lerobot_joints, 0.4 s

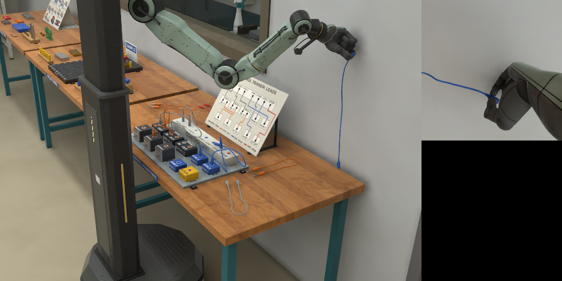R joints 48 48 88 31 -77 -90, 680 -523 501, 47 -69 -55, 84 54 4, 0, tips 22 43 128, 25 67 131, 8 54 76, -14 52 67. Torso joints 696. Base. Camera -783 -1843 1078, 48 76 -44, 85 -53 1
{"j1.pos": 48.2, "j2.pos": 48.1, "j3.pos": 88.4, "j4.pos": 31.5, "j5.pos": -77.4, "j6.pos": -89.6, "grip.pos": 0, "thumb_x.pos": 22.4, "thumb_y.pos": 42.6, "thumb_z.pos": 127.9, "index_x.pos": 24.7, "index_y.pos": 67.4, "index_z.pos": 130.7, "middle_x.pos": 8.1, "middle_y.pos": 53.6, "middle_z.pos": 75.9, "ring_x.pos": -13.5, "ring_y.pos": 51.6, "ring_z.pos": 67.5, "t1.pos": 695.9, "forward.pos": 0.0, "left.pos": 0.0, "turn_left.pos": 0.0}

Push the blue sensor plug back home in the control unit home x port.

{"j1.pos": 48.2, "j2.pos": 48.2, "j3.pos": 88.4, "j4.pos": 31.5, "j5.pos": -77.4, "j6.pos": -89.6, "grip.pos": 0, "thumb_x.pos": 24.5, "thumb_y.pos": 53.5, "thumb_z.pos": 123.0, "index_x.pos": 26.5, "index_y.pos": 57.9, "index_z.pos": 125.3, "middle_x.pos": 8.1, "middle_y.pos": 53.6, "middle_z.pos": 76.3, "ring_x.pos": -13.5, "ring_y.pos": 51.0, "ring_z.pos": 67.3, "t1.pos": 695.9, "forward.pos": 0.2, "left.pos": 0.0, "turn_left.pos": 0.0}
